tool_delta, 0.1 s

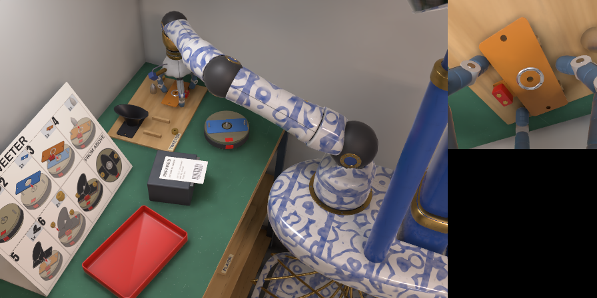R -125 1099 1243, 0 100 1, -20 -1 98, 83, tips 0 -49 147, 43 25 146, -43 25 147. Base. Camera 1946, 1 74 67, 100 -1 0

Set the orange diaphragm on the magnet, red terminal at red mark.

R500500500500500500493t500506500i495497500m505497500 B500500500
